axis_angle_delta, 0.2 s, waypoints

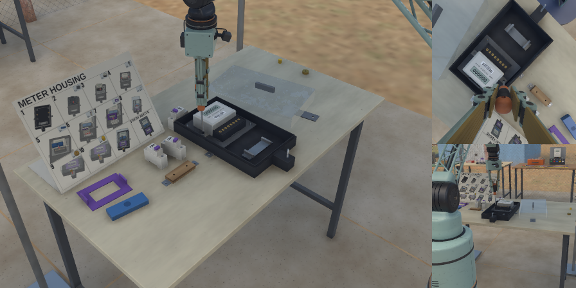R 935 79 187, 0 0 -100, -58 82 0, 31. Camera 82 963 966, 52 -58 -62, -74 -67 0

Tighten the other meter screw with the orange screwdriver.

position: 0.0 0.0 -0.2; rotation: 0.00 0.00 -1.00 21.0; gripper: 2.2
